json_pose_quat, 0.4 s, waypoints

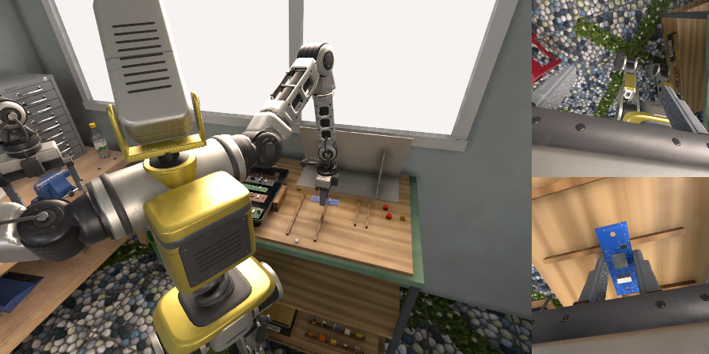R 82 -515 94, 0 0 -100, 53 -85 0, 33. L 290 230 370, 0 0 -100, 0 -100 0, 110. Base. Camera -480 136 768, 68 -48 -56, -60 -80 -5
{"right": {"position": [0.082, -0.515, 0.094], "rotation": [0.000, 0.962, 0.274, 0.001], "gripper": 0.033}, "left": {"position": [0.290, 0.230, 0.370], "rotation": [0.000, -1.000, -0.001, -0.002], "gripper": 0.110}, "base": [0.000, 0.000, 0.000]}

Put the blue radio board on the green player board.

{"right": {"position": [0.213, -0.421, 0.115], "rotation": [-0.001, 0.962, 0.274, 0.003], "gripper": 0.000}, "left": {"rotation": [0.001, -1.000, 0.000, -0.002]}}
